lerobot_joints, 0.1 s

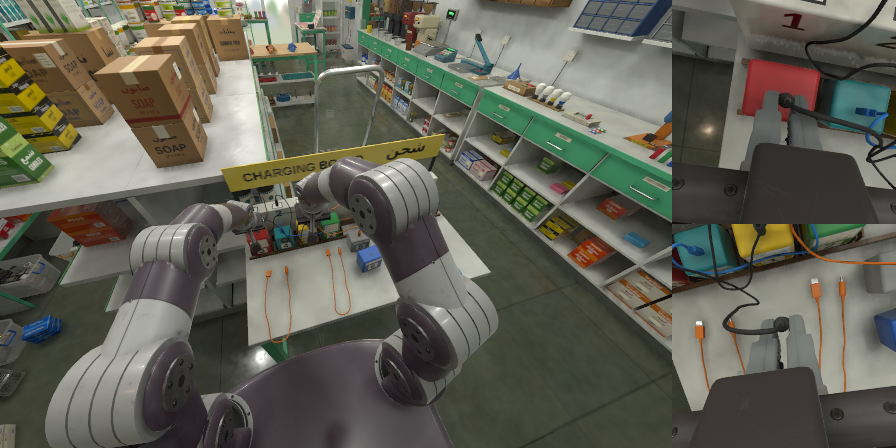R joints -16 6 32 90 -13 31 29, 507 -90 229, 37 -2 -93, -5 -100 0, 11. L joints -10 18 53 58 -17 21 25, 611 111 153, 52 1 -86, 0 -100 -1, 11. Torso joints 698. Base. Camera 18 -22 772, 64 -19 -74, -29 -96 0
{"right_j1.pos": -15.9, "right_j2.pos": 6.4, "right_j3.pos": 32.4, "right_j4.pos": 90.1, "right_j5.pos": -13.3, "right_j6.pos": 30.9, "right_j7.pos": 29.3, "right_grip.pos": 11, "left_j1.pos": -10.4, "left_j2.pos": 18.0, "left_j3.pos": 53.2, "left_j4.pos": 58.4, "left_j5.pos": -17.0, "left_j6.pos": 20.7, "left_j7.pos": 24.7, "left_grip.pos": 11, "t1.pos": 698.1, "forward.pos": 0.0, "left.pos": 0.0, "turn_left.pos": 0.0}

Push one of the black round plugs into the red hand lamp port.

{"right_j1.pos": -15.9, "right_j2.pos": 6.4, "right_j3.pos": 32.4, "right_j4.pos": 90.1, "right_j5.pos": -13.3, "right_j6.pos": 30.9, "right_j7.pos": 29.2, "right_grip.pos": 0, "left_j1.pos": -10.4, "left_j2.pos": 18.3, "left_j3.pos": 53.4, "left_j4.pos": 58.3, "left_j5.pos": -17.2, "left_j6.pos": 20.3, "left_j7.pos": 24.9, "left_grip.pos": 0, "t1.pos": 698.1, "forward.pos": 0.1, "left.pos": 0.1, "turn_left.pos": 0.0}
